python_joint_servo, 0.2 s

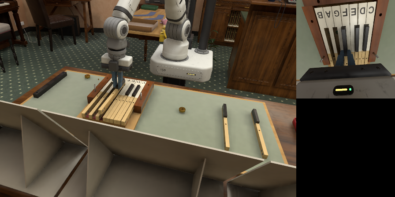R joints 20 26 111 1 41 -21, 531 -166 97, 4 0 -100, -1 100 0, 10. Torso joints 513. Base. Camera 1230 125 529, -81 -19 -55, -25 97 4
arm.servo_j([0.346, 0.460, 1.931, 0.021, 0.718, -0.371])
arm.gripper.move(0.010)
torso.move(0.513)
base.move(0.000, 0.000, 0.000)

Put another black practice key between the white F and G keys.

arm.servo_j([0.347, 0.465, 1.937, 0.023, 0.705, -0.374])
arm.gripper.move(0.000)
